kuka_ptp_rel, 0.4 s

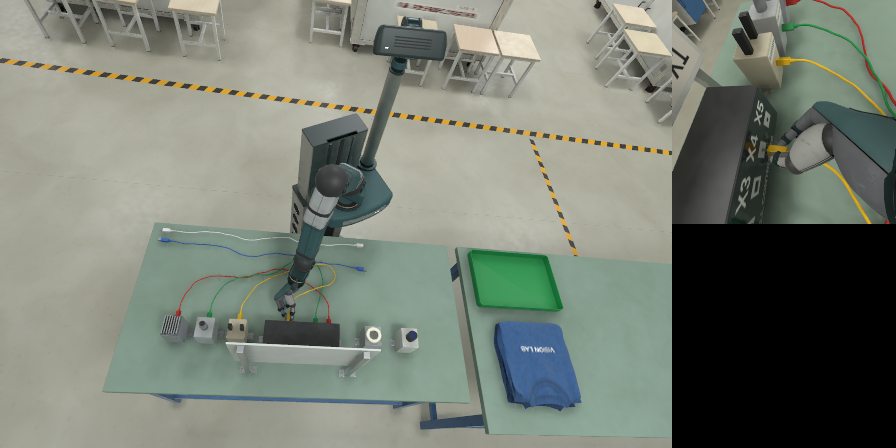R joints 56 35 131 -21 98, 363 -391 881, 79 -10 -61, -52 -65 -56, 1, tips 16 35 124, 16 58 125, 6 46 62. Torso joints 660. Base. Camera 704 -592 2248, -39 35 -85, 48 87 14

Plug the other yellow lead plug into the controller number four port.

PTP_REL {A1 -0.02, A2 -0.03, A3 0.05, A4 -0.03, A5 0.01}
GRIP(0.2)
SET_thumb({thumb_x 2.4, thumb_y 11.8, thumb_z -6.9})
SET_index({index_x 2.8, index_y -11.9, index_z -7.8})
